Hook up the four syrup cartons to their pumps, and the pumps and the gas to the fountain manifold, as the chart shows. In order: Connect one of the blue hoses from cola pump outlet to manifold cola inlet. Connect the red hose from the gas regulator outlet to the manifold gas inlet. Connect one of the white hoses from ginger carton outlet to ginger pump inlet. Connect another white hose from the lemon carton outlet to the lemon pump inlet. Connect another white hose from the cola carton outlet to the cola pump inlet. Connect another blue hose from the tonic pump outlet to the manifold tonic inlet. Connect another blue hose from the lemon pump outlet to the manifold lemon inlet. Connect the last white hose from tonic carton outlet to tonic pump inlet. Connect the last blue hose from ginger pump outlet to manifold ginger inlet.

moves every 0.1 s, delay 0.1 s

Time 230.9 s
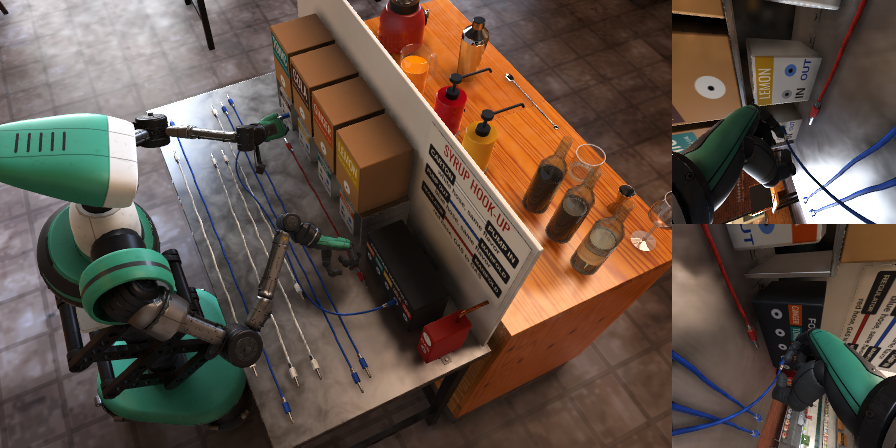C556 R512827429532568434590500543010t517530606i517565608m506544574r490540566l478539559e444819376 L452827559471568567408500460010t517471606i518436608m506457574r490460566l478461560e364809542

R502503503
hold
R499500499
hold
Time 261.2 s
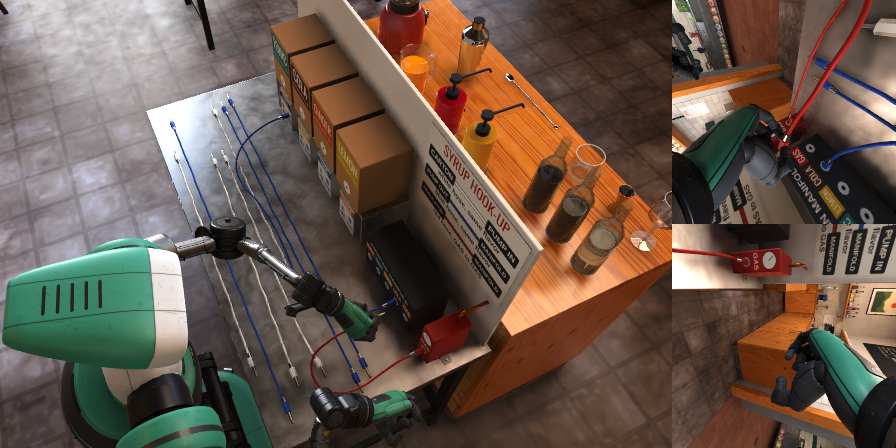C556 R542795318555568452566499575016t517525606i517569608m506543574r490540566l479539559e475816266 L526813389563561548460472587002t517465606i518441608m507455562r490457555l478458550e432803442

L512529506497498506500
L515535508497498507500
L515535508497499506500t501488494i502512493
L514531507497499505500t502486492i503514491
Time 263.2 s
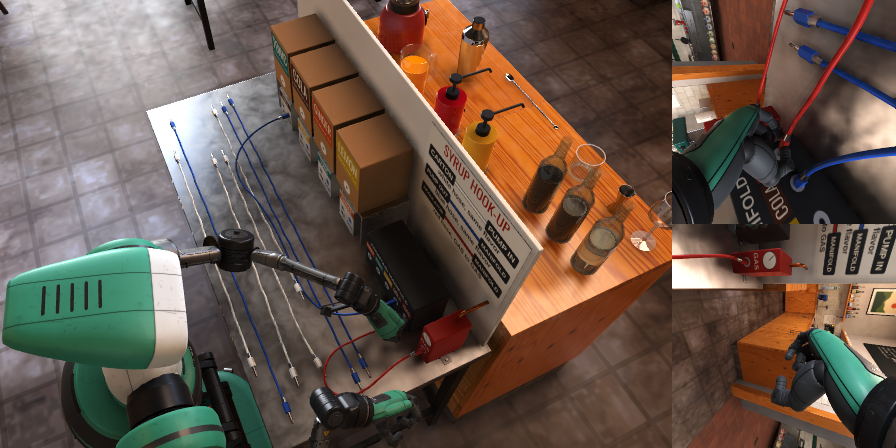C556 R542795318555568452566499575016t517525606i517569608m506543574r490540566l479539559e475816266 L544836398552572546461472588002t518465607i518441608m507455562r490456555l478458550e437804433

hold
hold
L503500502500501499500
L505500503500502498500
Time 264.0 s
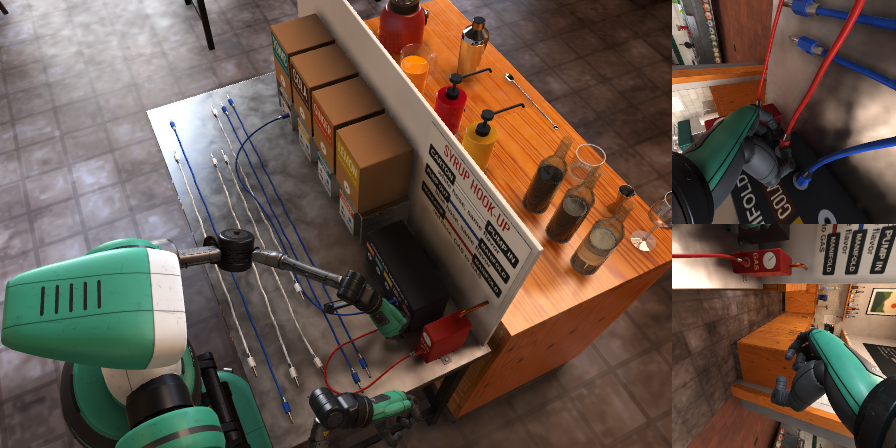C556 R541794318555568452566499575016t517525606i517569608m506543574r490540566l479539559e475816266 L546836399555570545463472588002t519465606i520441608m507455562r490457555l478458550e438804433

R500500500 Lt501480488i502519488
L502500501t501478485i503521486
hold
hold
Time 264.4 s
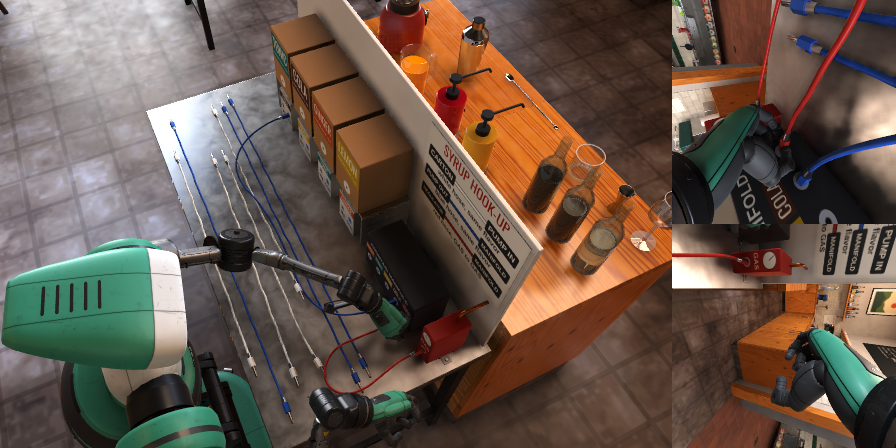C556 R541795317555568452566499575016t517525606i517569608m506543574r490540566l479539559e475816266 L546836399555570545463472589002t519465607i518441607m507455562r490457555l478458550e438804433

L501500501t500488493i502511494
L500500501t499500500i499500500
L499500501t500501500i499499500
Lt500502500i499498500
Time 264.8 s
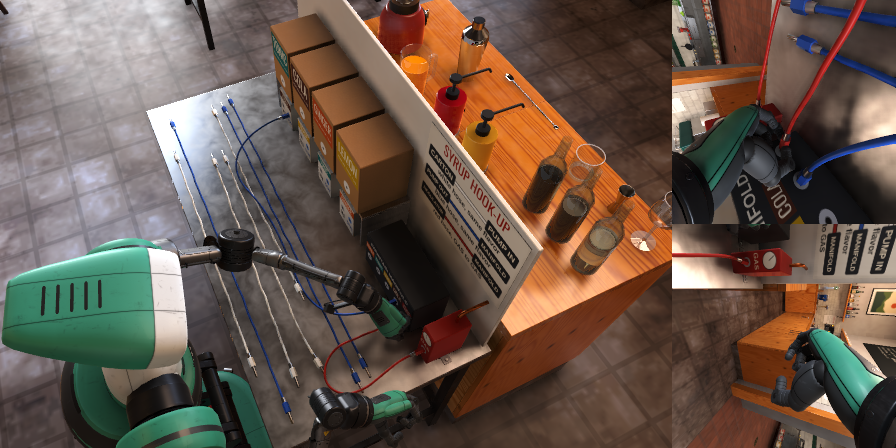C556 R542795318555568452566499575016t517525606i517569608m506543574r490540566l479539559e475816266 L546836399556570545463472589003t519466607i519441608m507455562r490457555l478458550e438804433

L499500500501500500500t500503501i500498500
L498500499503501499500t500504502i500497500
L495501497507502497500t499507501i499493500m500501504r500502504l501502502
L493501496510502495500m500501506l501502505
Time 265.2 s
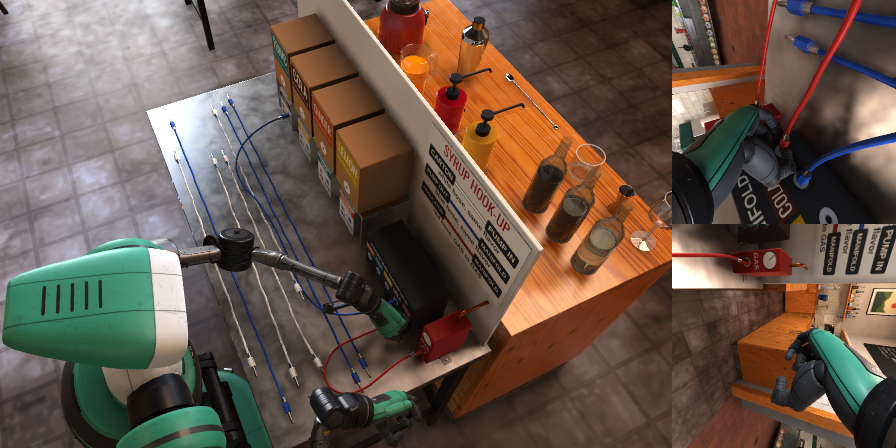C556 R542795318555568452566499575016t517525606i517569608m506543574r490540566l479539559e475816266 L546836399556568546463470588007t519469608i518438608m507455562r490457555l478458550e437804433

L492501496511502494500m500500507r500502507l500501504
L492501496511503495500t499501499m500500506r500500504l500501506
L492501496511503495500m500500506r500500503
L493501497511502495500r500500502l501501504
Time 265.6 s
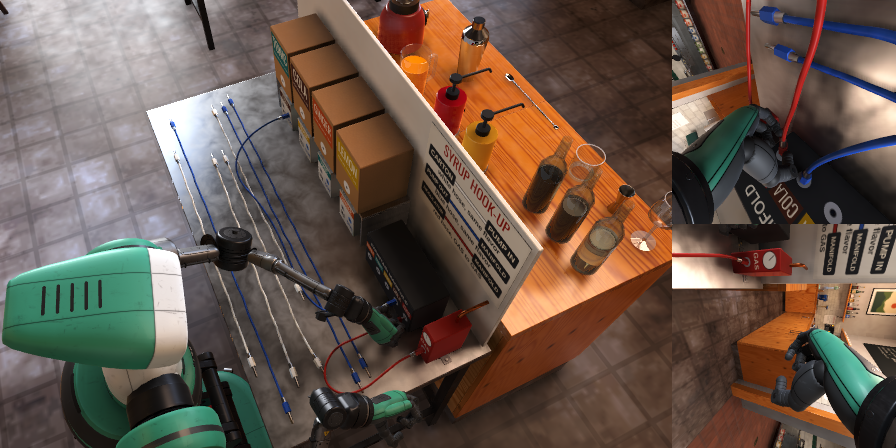C556 R542795318555568452566499575016t517525606i517569608m506543574r490540566l479539559e475816266 L543836397563556554464459584015t518474608i517432608m507456570r490459562l478460555e435806435

L495501498507501497500r500500502
Lr500500502
L500500500r500500502l500500501
hold
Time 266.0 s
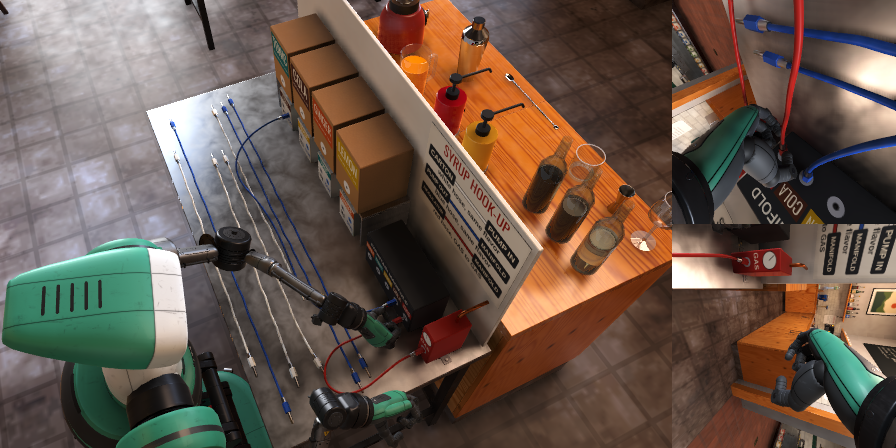C556 R542795318555568452566499575016t517525606i517569608m506543574r490540566l479539559e475816266 L541836397566547558463453580015t517474607i517432608m507456574r490459565l479461559e434807436

Lr500501501
L499499500
L499498500t500497499i500503500
Lt500495499i500505500
hold
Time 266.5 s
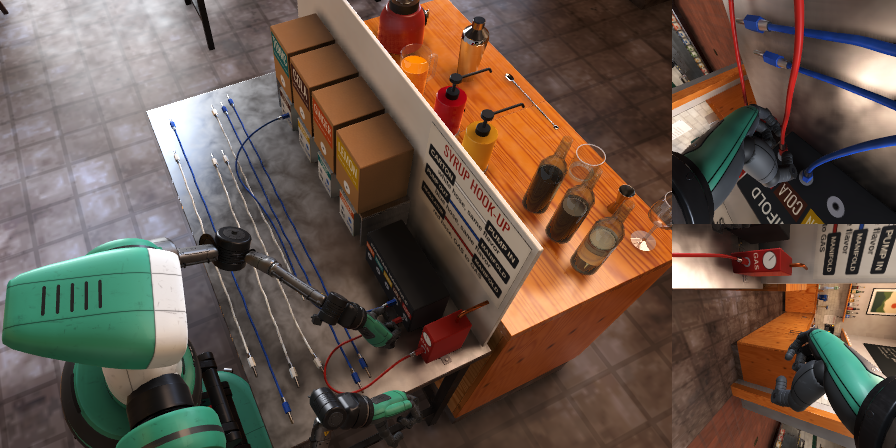C556 R542795318555568452566499575016t517525606i517569608m506543574r490540566l479539559e475816266 L541836397566547558463453580014t517474607i517432608m507456574r490460566l478461560e434806436

Li500505500
Li500505500
Lt500499500i500505500
Lt501498501i501505500
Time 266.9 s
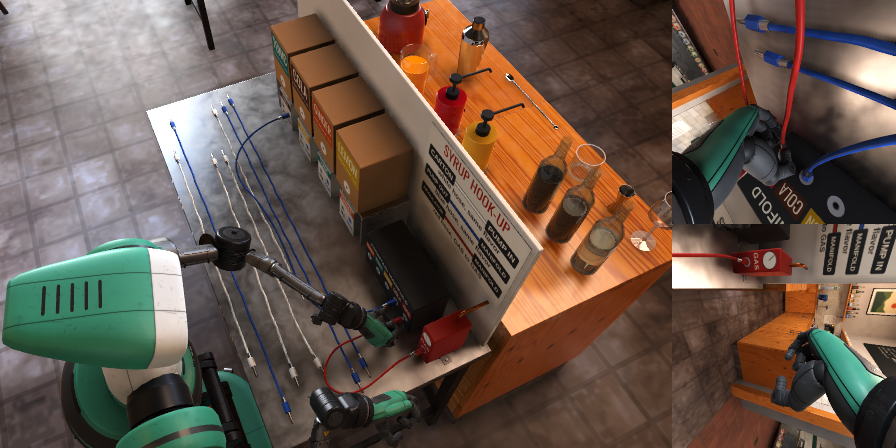C556 R542795318555568452566499575016t517525606i517569608m506543574r490540566l479539559e475816266 L541836397566547558463453580007t517469606i518438608m507456574r490460566l478461560e434806436

Lt501497501i501505500
Lt500496500i501505500
Lt500496500i500500499
Lt500498499
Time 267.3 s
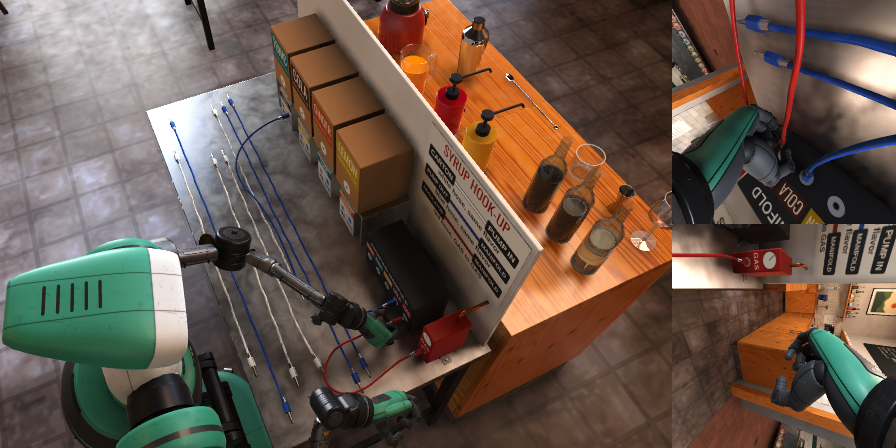C556 R542795318555568452566499575016t517525606i517569608m506543574r490540566l479539559e475816266 L541836397566547558463453580002t518466607i519444609m507456574r490460566l478461560e434806436

Lt501493496i502509495m500500499r500500499l501500499
Lt501486491i503517490m500500497r500500497l501500497
Lt502480487i504522485
Lt503479486i504522484m500500497r500500497
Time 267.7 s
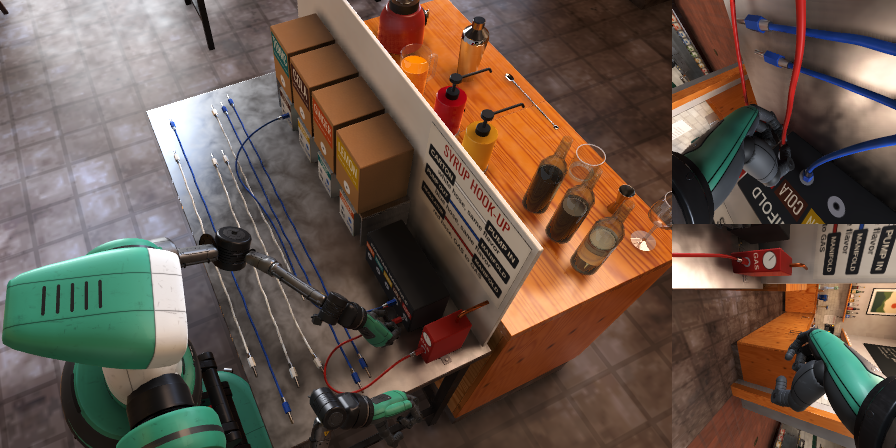C556 R542795318555568452566499575016t517525606i517569608m506543574r490540566l479539559e475816266 L541836397566547558463453580000t518465606i520444608m507456572r490460564l479461558e434806436

L501499501m500500497r500500497l501500497
L502499502t503478485m500500497
L504498503i505523483m500500497r500500497
L505498503m500500497r500500497l500500498
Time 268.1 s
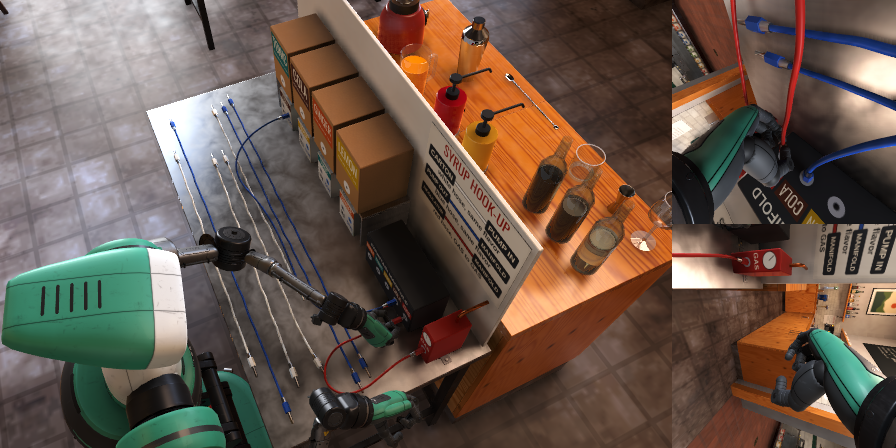C556 R541794317555568452566499575016t517525606i517569608m506543574r490540566l479539559e475816266 L541836397566547558464453580000t517465607i519444608m507456568r490460561l479461555e434806436

hold
Lm500500497r500499498l500499498
L504499504
hold
L505499504m500499498r499499499l500499499
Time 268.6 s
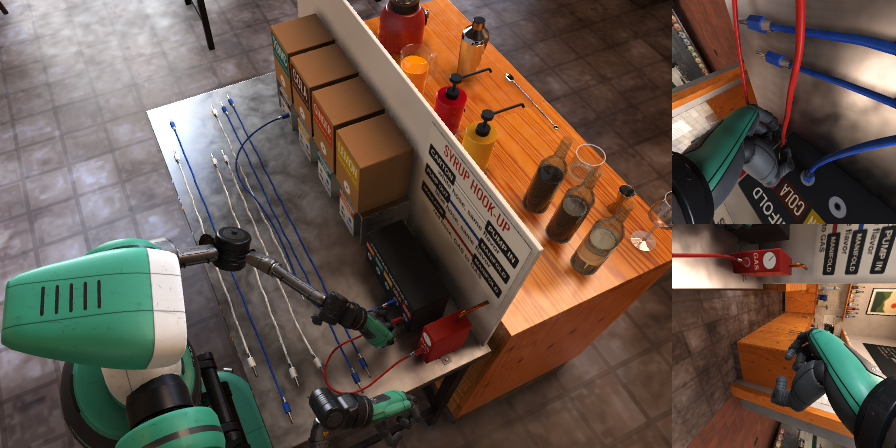C556 R541794317555568452566499575016t517525606i517569608m506543574r490540566l479539559e475816266 L541835396566547558464453580000t518465607i519444608m507456564r491459558l479460552e435806435

L507499505
L510499507
L513500509r500499499l500499499
L515499511
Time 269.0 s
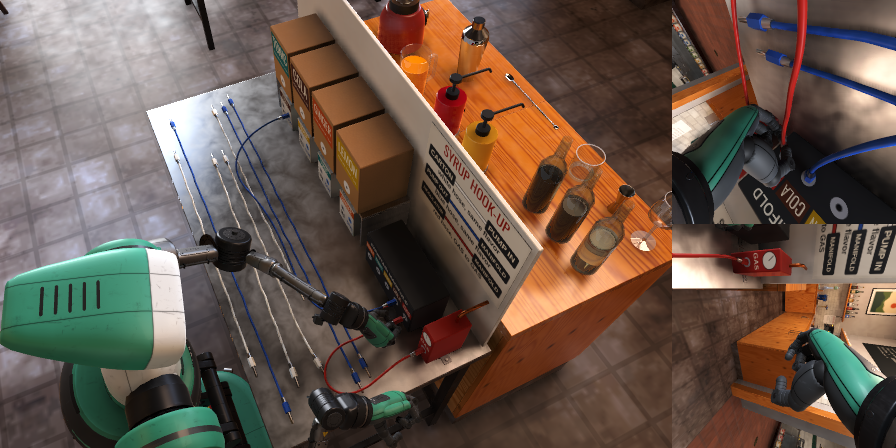C556 R541794317555568452566499575016t517525606i517569608m506543574r490540566l479539559e475816266 L542835396566548558464453580001t520465607i519444608m507455563r490459557l479459552e435806435

L516500510
L514499509
L512499509
Li504521486r500499499
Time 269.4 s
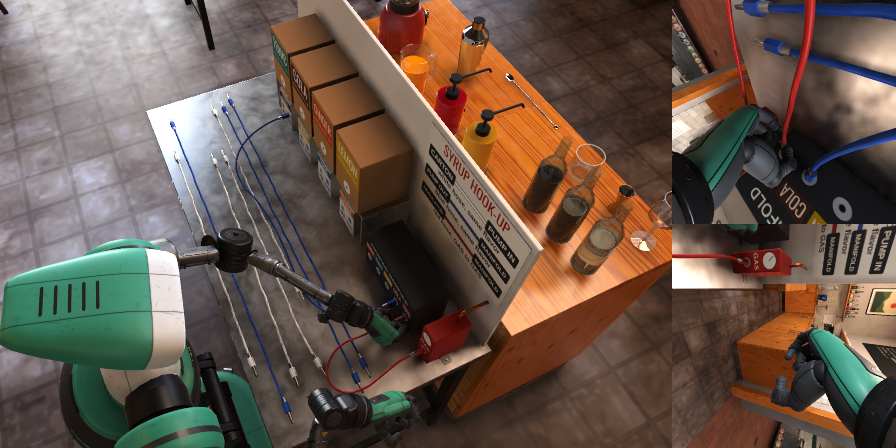C556 R541794317555568452566499575016t517525606i517569608m506543574r490540566l479539559e475816266 L545835398566548558464453581001t522466606i519445607m507455563r490458556l478458551e437805434

hold
hold
L506499507
L501499505
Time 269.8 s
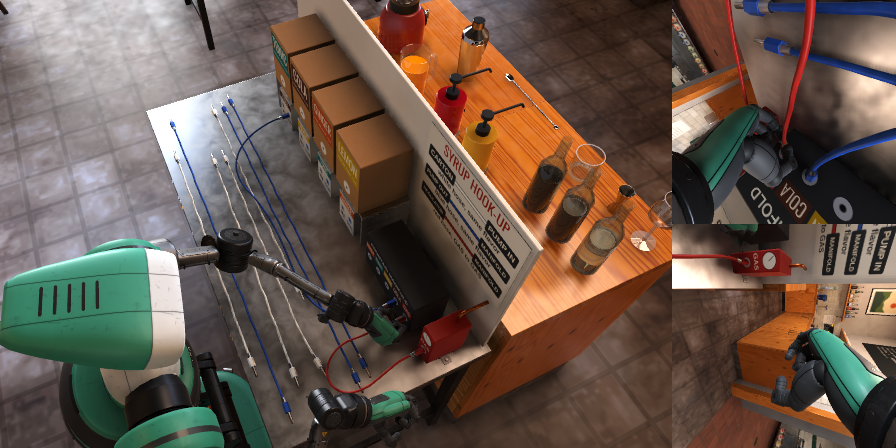C556 R541794317555568452566499575016t517525606i517569608m506543574r490540566l479539559e475816266 L545835398567548558464453581001t522466606i519445607m507455563r490457556l478458551e437805433

L497499503
L494499501t500477485
L495499501t499484491i503514490m500501502r500501502l500501501
L496500500500500500500t497498496i500500496m500501506r500501504l501502505
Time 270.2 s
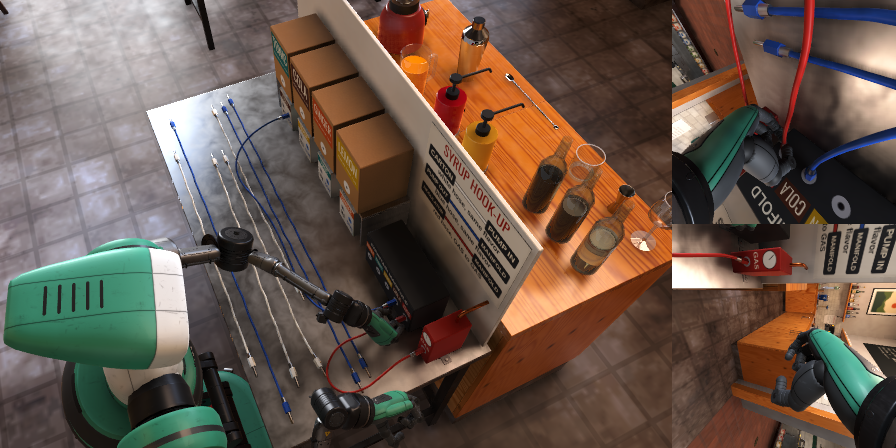C556 R542795318555568452566499575016t517525606i517569608m506543574r490540566l479539559e475816266 L544835398567547558464453580000t521464607i519444609m507455563r490457556l478458551e436806435

L497500500t497508498i499489498m500503509r500502508l501502508
Lt497510500i499488499m500501507r500501505
Lt498512502i498488500
Lt499505501i499495500m500499503r500500502l500500502
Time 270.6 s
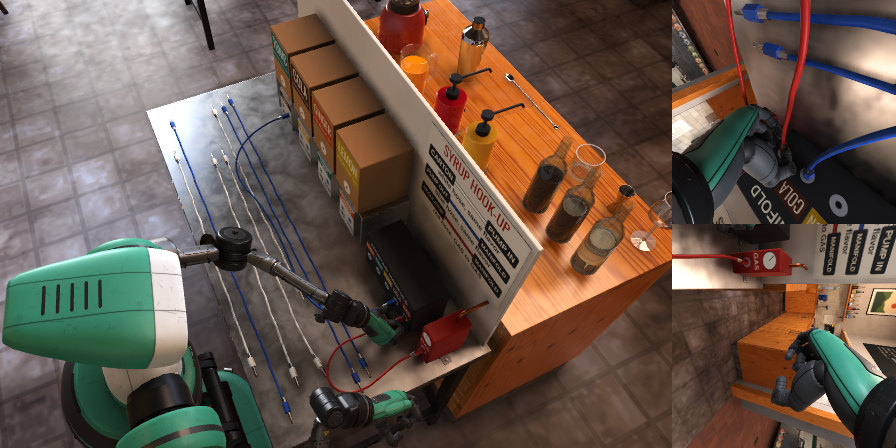C556 R542795318555568452566499575016t517525606i517569608m506543574r490540566l479539559e475816266 L543835398567547558464453580011t518472606i518434607m507458571r490459563l479461558e435806435

Li500499500
Lr500500502
L500499501r500500502
L501499501i500501500
L501498501e502496502
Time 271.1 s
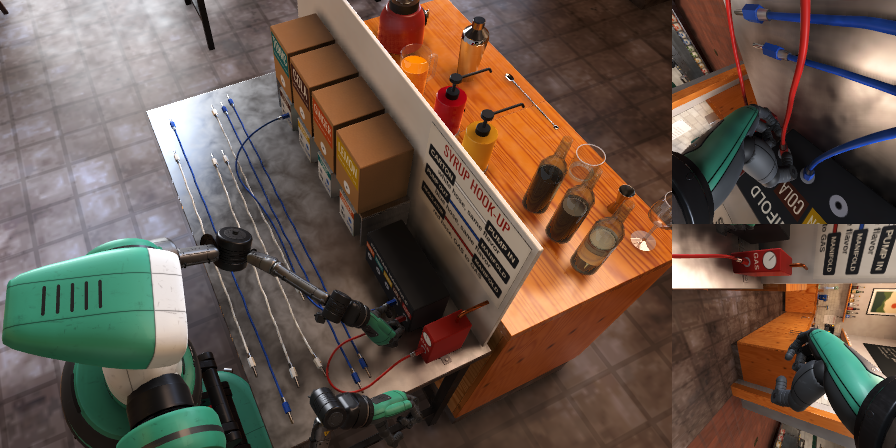C556 R542795318555568452566499575016t517525606i517569608m506543574r490540566l479539559e475816266 L543835398567547558464453580016t517475606i517431607m507457574r490459565l479461560e435806435

L500497500
L498494499
L496490498
L493485497498499499500
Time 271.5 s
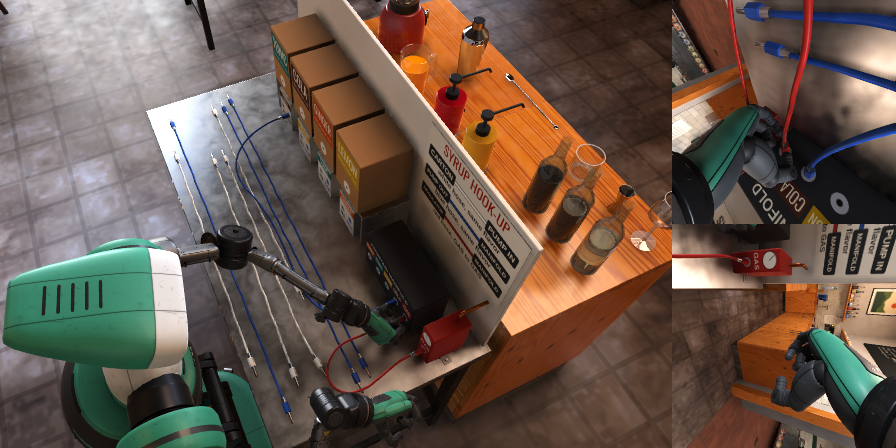C556 R542795318555568452566499575016t517525606i517569608m506543574r490540566l479539559e475816266 L543834398567547558464453580015t517475606i517432607m507457574r490459566l479461560e435805436

L489481495496497499500
L484480493492494498500
L480480492488492496500
L477480491486490496500
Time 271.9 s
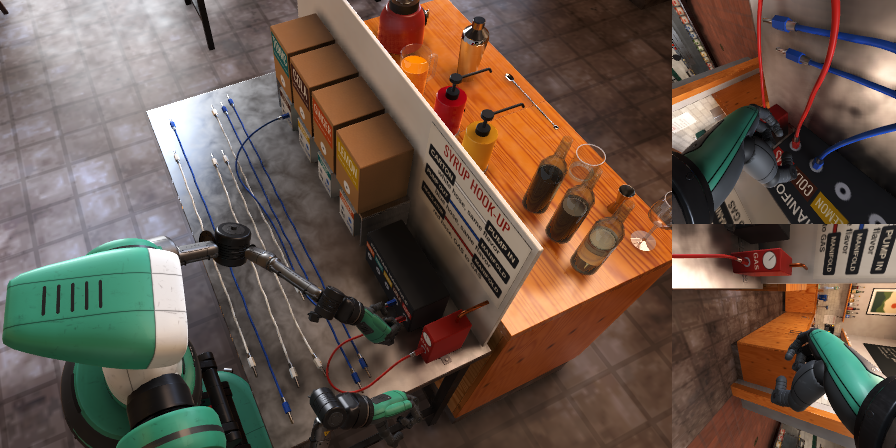C556 R542795318555568452566499575016t517525606i517569608m506543574r490540566l479539559e475816266 L538827396565550557459459582015t517475606i517432607m507457574r490459566l479461560e434805438

L477480491485489496500
L477480491485490495500
L477480490485490495500
L477480491485489496500
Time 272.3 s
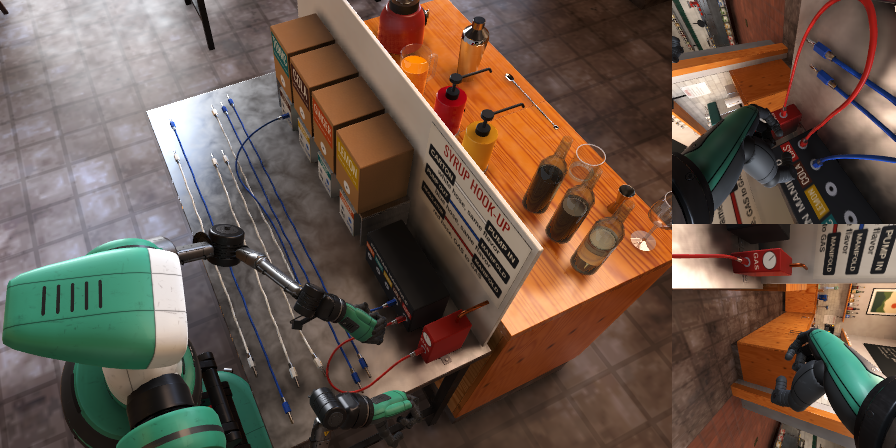C556 R542795318555568452566499575016t517525606i517569608m506543574r490540566l479539559e475816266 L528818391561558554445481581015t517475606i517432607m507457574r490459566l479461560e429809440

L479482492486490496500
L487489495492494497500
hold
hold
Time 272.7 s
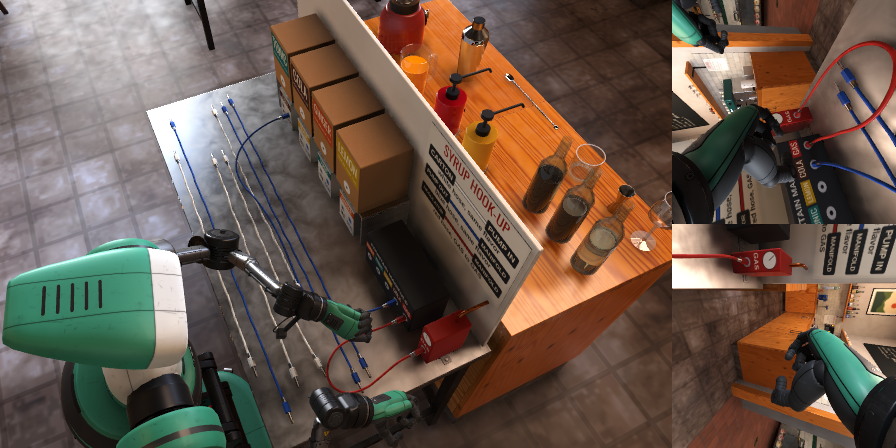C556 R542795318555568452566499575016t517525606i517569608m506543574r490540566l479539559e475816266 L520812388558564550434500575015t517475606i517432607m507457574r490459566l479461560e425813439

hold
hold
hold
B499503500
B496508500
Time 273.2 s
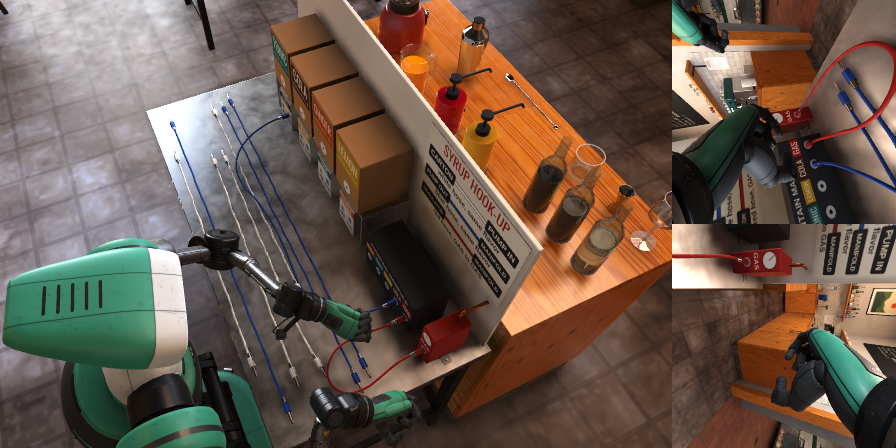C556 R542795318555568452566499575016t517525606i517569608m506543574r490540566l479539559e475816266 L520812388558564551434500575015t517475606i517432607m507457574r490459566l479461560e425813439

B493514500
B491520500
B489526500
B486531500
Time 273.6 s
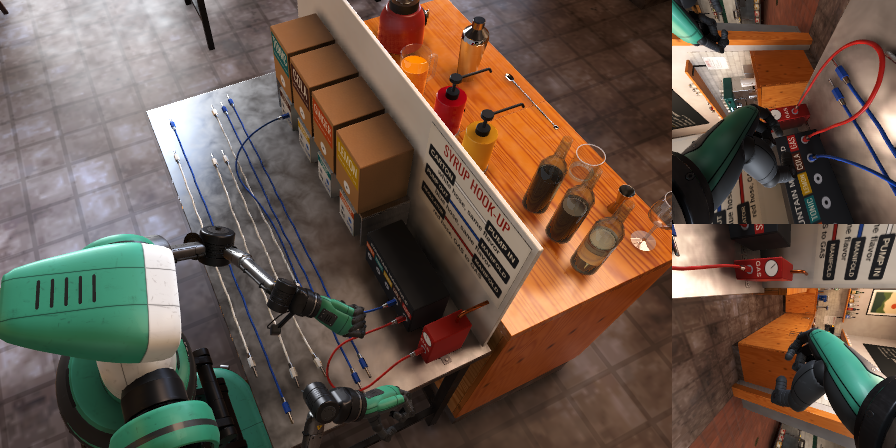C556 R537795321555568452566499575016t517525606i517569608m506543574r490540566l479539559e470816270 L515812392558564551434500575015t517475606i517432607m507457574r490459566l479461560e421813443

B484536500
B482540500
B480544500
B479547500
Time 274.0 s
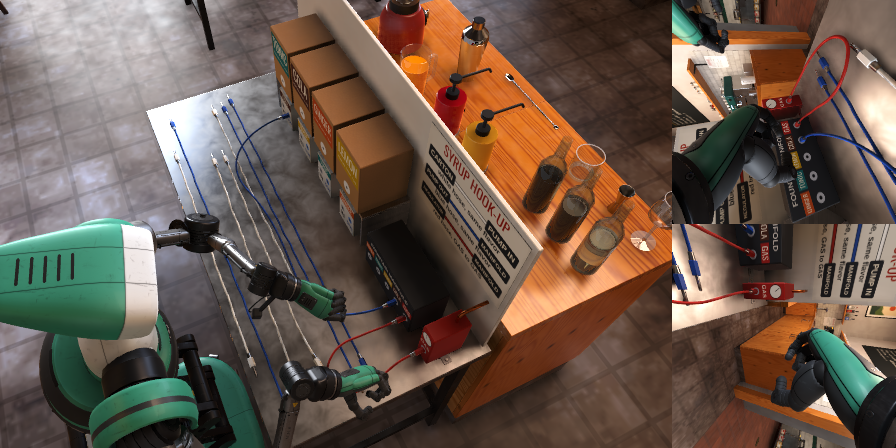C556 R526795331555568452566499575016t517525606i517569608m506543574r490540566l479539559e457816281 L504812401558564551434500575015t517475606i517432607m507457574r490459566l479461560e408813454

B478550499
B477552499
B476554500
B476554500
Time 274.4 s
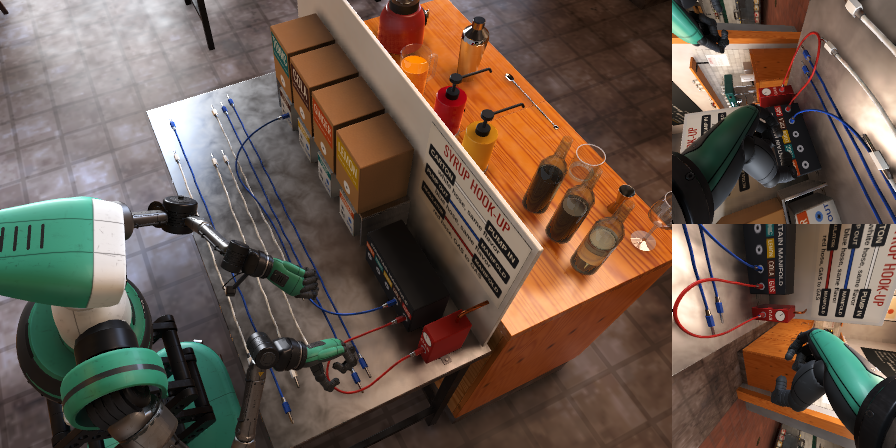C556 R506795348555568452566499575016t517525606i517569608m506543574r490540566l479539559e439816296 L485812418558564551434500575015t517475606i517432607m507457574r490459566l479461560e390813470

B476553500
B477552500
B477551500
B478549500
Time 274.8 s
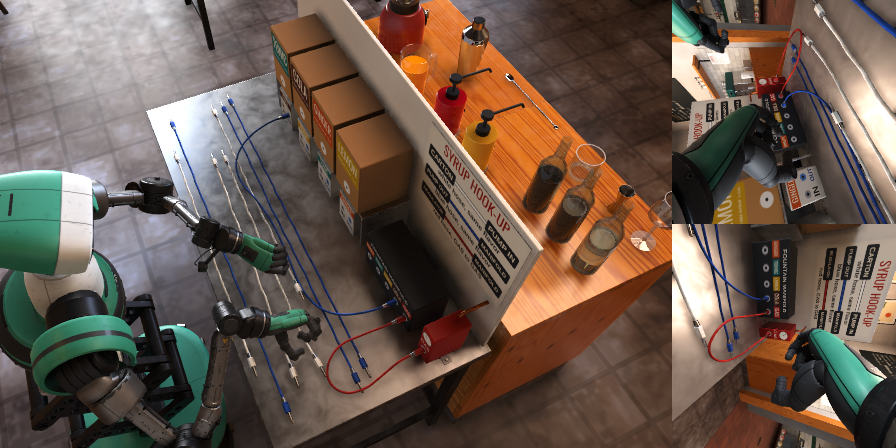C556 R487794365555568452566499575016t517525606i517569608m506543574r490540566l479539559e420816313 L465812435558564550434500575015t517475606i517432607m507457574r490459566l479461560e371813487

B479547500
B481543500
B483539500
B485534500
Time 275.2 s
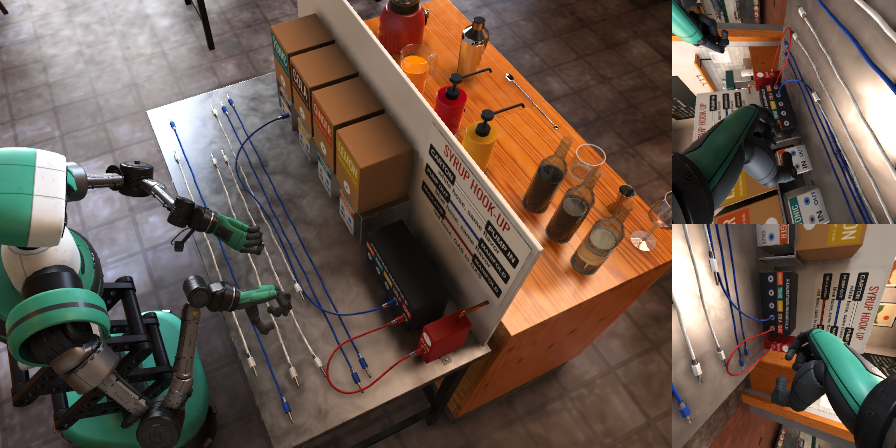C556 R472794378555568452566499575016t517525606i517569608m506543574r490540566l479539559e403816328 L450812449558564550434500575015t517475606i517432607m507457574r490459566l479461560e354813501

B487529500
B489524500
B492519500
B495512500
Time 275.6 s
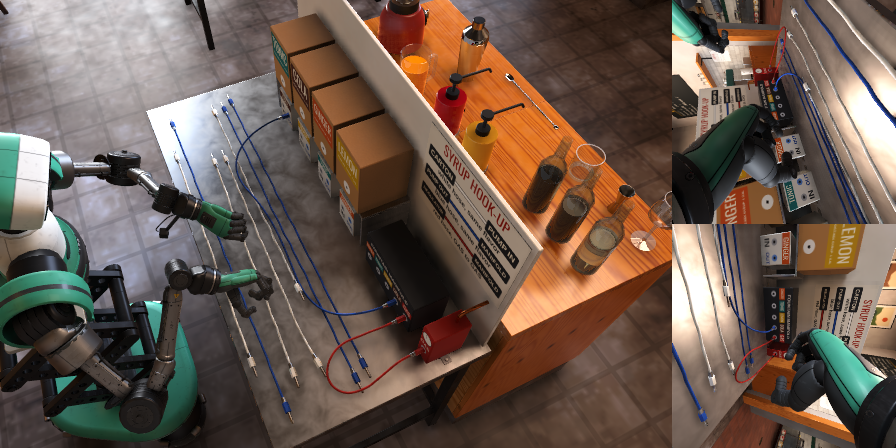C556 R459794389555568452566499575016t517525606i517569608m506543574r490540566l479539559e393816337 L437812460558564550434500575015t517475606i517432607m507457574r490459566l479461560e344813511

B497506500
hold
hold
hold
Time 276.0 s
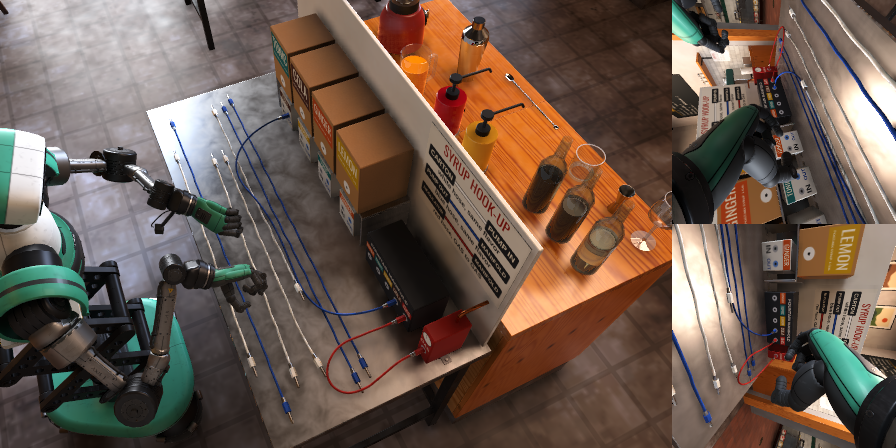C556 R457795392555568452566499575016t517525606i517569608m506543574r490540566l479539559e390816340 L435812462558564550434500575015t517475606i517432607m507457574r490459566l479461560e341813513

hold
R500500502 L499500504500499500500
R503504506500503500500t500502500 L495500521500493500500t500498500
R507508511500505500500t501506498i501494498m500500499r500500499l500500499 L490500540499487500500t501494498i501505498m500500499r500500499l500500499
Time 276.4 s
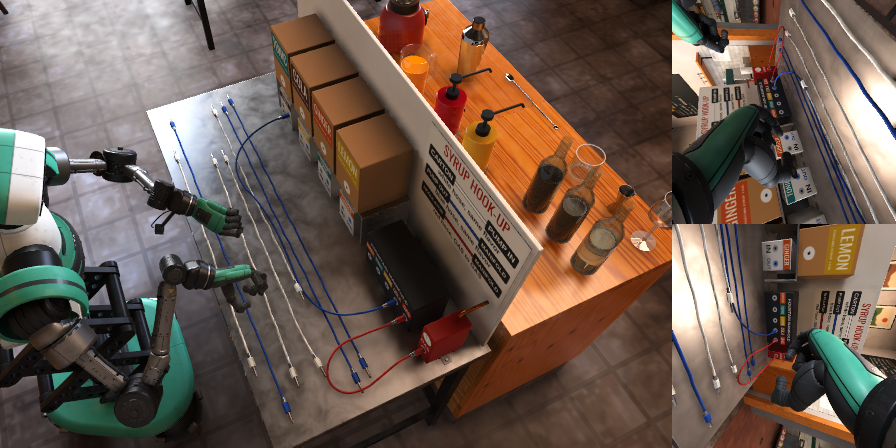C556 R457795392555568452566499575016t517525606i517569608m506543574r490540566l479539559e390816340 L435812463557564551434500575015t517475606i517432607m507457574r490459566l479461560e340813513

R509509515500506500500t500502500i500498500m500500501r501500500l501500500 L488501550499485500500t500498500i500502500m500500501r500501500l500501500
R509510516500506500500t501503499i501496499m501500500r500500499 L488501551500484500500t500497499i500503499m499500500l500500499
R509510515500506499500t501510497i502490496m500500498r500500498l500500498 L488501550500484501500t501490497i502509497m500500498r500500498l500500498
R509510514500506499500t500500501i500499500m500501500r499500500l500500501 L488500550500484501500t500501500i500500501m500499500r500500501l501500500
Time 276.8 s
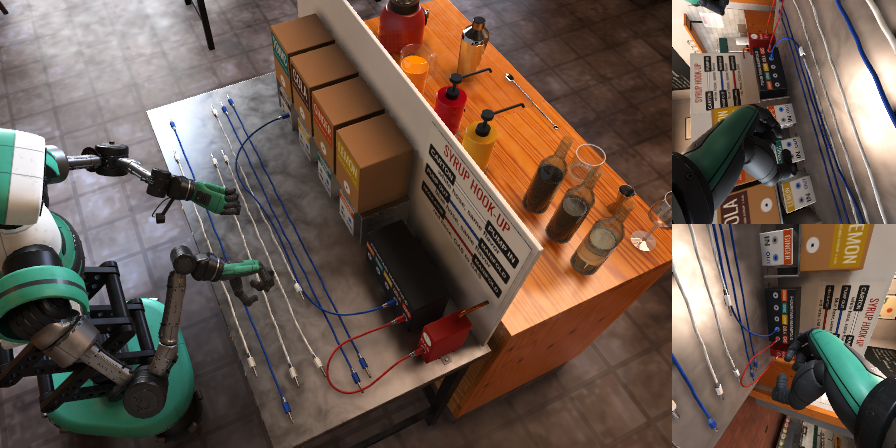C556 R460799397550569448572500569011t517529606i517566607m506543574r490540566l479539559e393817346 L430812483546565561420501559010t517471606i518435607m507457574r490460566l479461559e332814520

R509510514500506500500t500504499i500495499m500500499r500500499l500500499 L488501550500484501500t501495499i501506499m500500499r500499499l500500499
R509511515500506500500t500495502i499505503m500500502r500500502l500500502 L489501551500484500500t500505502i499496502m500500502r500500502l500500502
R509510514500506500500t500497501l500500501 L489500551500484500500i499497501l500500501
R508510514500505500500r500500501 L488500551500484500500
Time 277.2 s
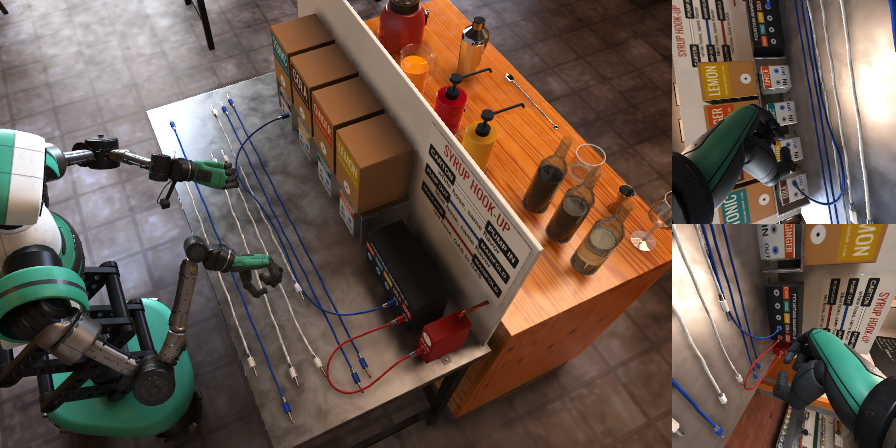C556 R464804403545568443579500562004t518533605i518561606m506543573r490540565l479539559e396817353 L424813505530566569408501539004t518467605i519440606m506457573r490460565l479461558e324813526

R508510514500505500500 L488501550499484500500e486492512
R509510514500506499500 L488501550499484501500
R509511515500506499500 L489500551500484501500
R509510515500505500500 L489501551500484500500
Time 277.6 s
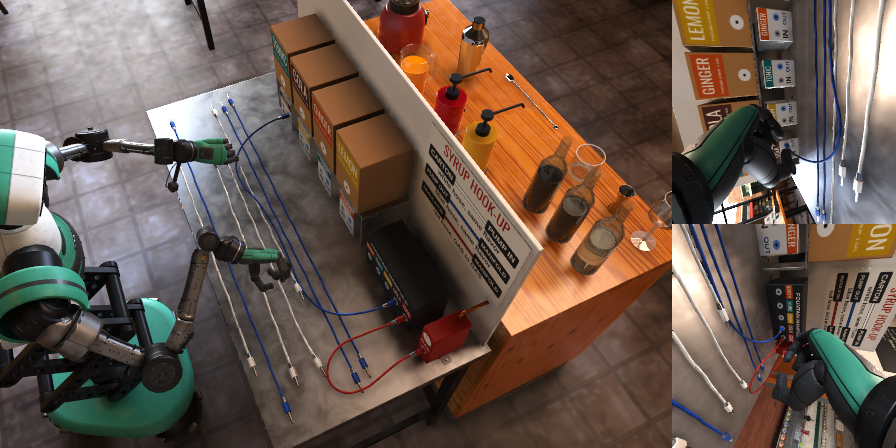C556 R468808409540568439584500554009t518530606i518564608m506543574r490540566l479539560e398818361 L418813527512567573401501516009t518470606i518435607m506457574r490460566l479461560e318810531

R509511513500505500500 L489501551500484500500
R508512512500505500500 L488501551500485500500
R507513512500504500500 L488502551500486500500
R507513511500503499500 L488505551500486500500
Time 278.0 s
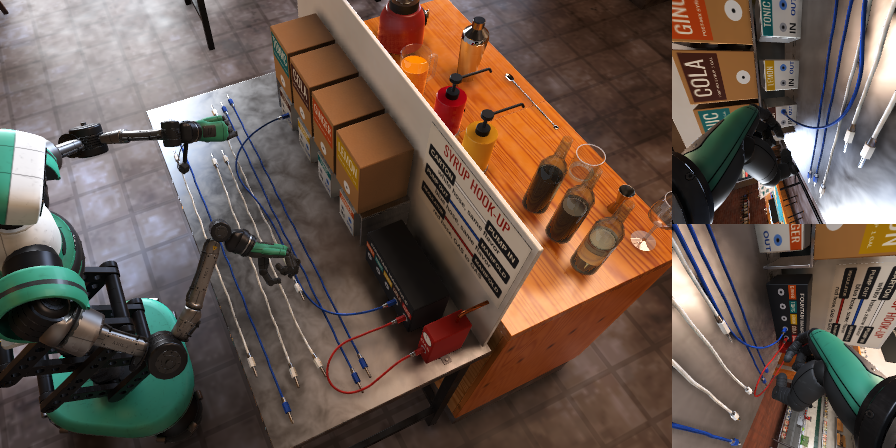C556 R472813415534568436588500547009t518530606i518564608m506543574r490540566l479539560e399817368 L413814550494567574400501492009t518470606i518435607m506457574r490460566l479461560e314808534

R506514510500502499500 L489507550500488500500
R506515510500502500500 L489510548500490500500
R505516508 L488514548500491500500
R505516508500501500500 L488517547500492500500e493495504
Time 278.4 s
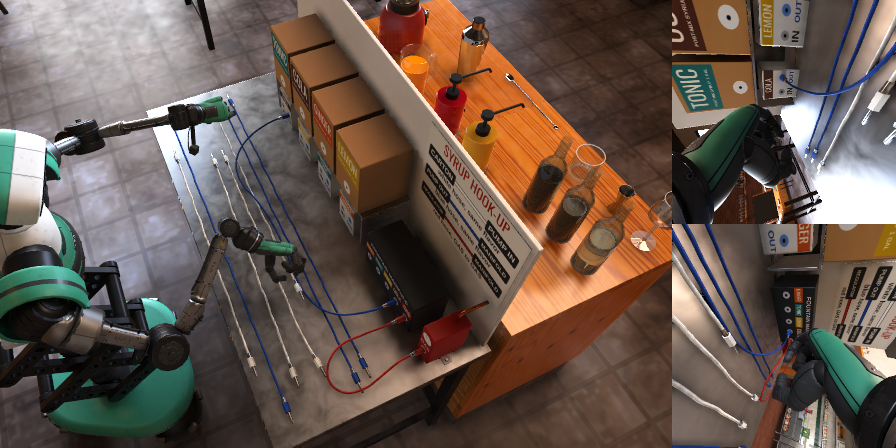C556 R474820420532568434590500544009t518530606i518564608m506543574r490540566l479539560e399818373 L407817572481568571404500473010t518470606i518435607m506457574r490460566l479461560e312806535

R505517508 L488519546500494500500
R505516508500501499500 L488521546500495500500
R505517508 L488523546500496500500
R505515508500501500500 L489521543501496500500
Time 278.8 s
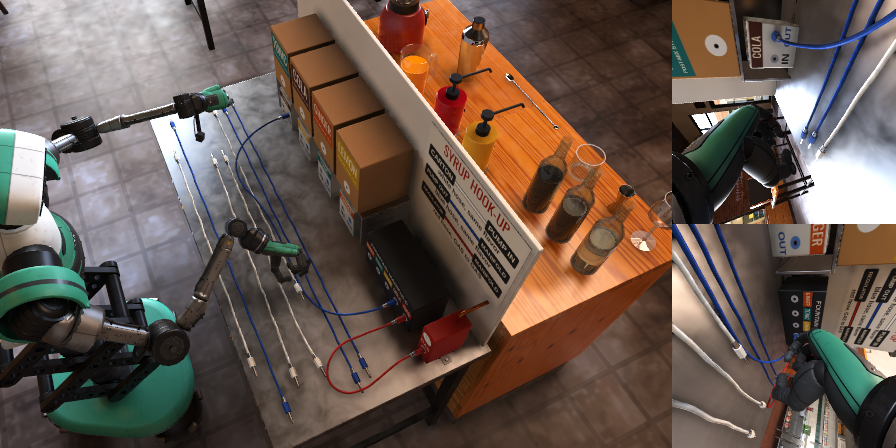C556 R477826423531568433591500542009t518530606i518564608m506543574r490540566l479539560e398819376 L402824590474568568407500464010t518470606i518435607m506457574r490460566l479461560e310805537

R503509505 L494512526
L499504508
R499500499
hold
